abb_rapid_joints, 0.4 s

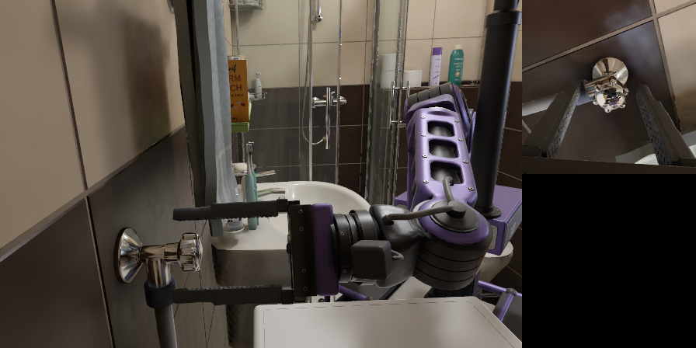R joints -100 72 21 39 -118 70 -134, -2 837 1095, 71 70 -1, 31 -31 90, 63. Torso joints 120. Camera -268 1003 1256, 68 -69 -27, -72 -70 -4
MoveAbsJ [-99.6,72.3,20.7,38.8,-117.7,69.5,-133.8], vmax, fine, tool0;
g_MoveTo 63.1;
Set_torso [119.5];

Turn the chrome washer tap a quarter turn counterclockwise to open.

MoveAbsJ [-100.9,65.8,23.0,53.4,-119.1,77.8,-127.9], vmax, fine, tool0;
g_MoveTo 80.0;
